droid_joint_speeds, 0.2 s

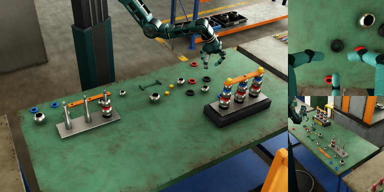R joints -17 33 76 13 -71 161, 591 178 917, 0 0 -100, -81 -59 0, 54, tips 0 -35 141, 31 18 141, -31 18 141. Torso joints 728. Base. Camera 1148 -1167 1806, -47 63 -62, 80 60 0

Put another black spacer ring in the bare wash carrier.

[0.01, 0.00, 0.00, 0.01, -0.01, -0.01, 0.63, 0.000, 0.000, 0.000, 0.000, 0.000, 0.000, 0.000, 0.000, 0.000, -0.098, 0.000, 0.000, 0.00]
